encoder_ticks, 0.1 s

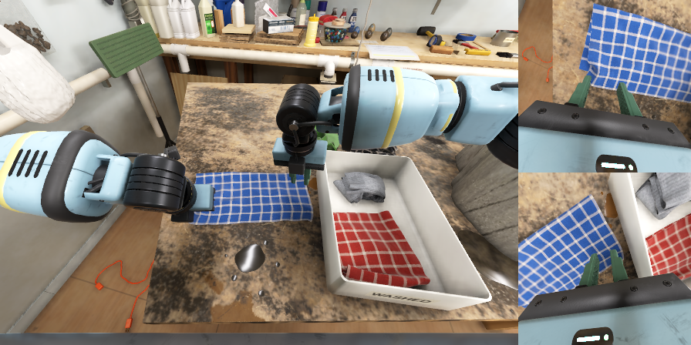R joints 125 21 -105 94 -88 86 -91, 519 -107 99, 8 -17 -98, -30 -94 14, 22. L joints 119 41 -103 130 60 -81 95, 450 148 78, 43 1 -90, 2 -100 0, 48. Torso joints 425. Base. Head 0 47. Camera 184 0 483, 68 0 -73, 0 -100 0
3476,2291,853,3123,1042,3030,1009,22,3398,2515,879,3532,2731,1121,3125,48,425,0,0,2048,2048,2583

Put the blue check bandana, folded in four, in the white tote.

3468,2266,875,3045,1053,3020,911,22,3402,2496,889,3535,2743,1106,3141,48,425,0,0,2048,2048,2585
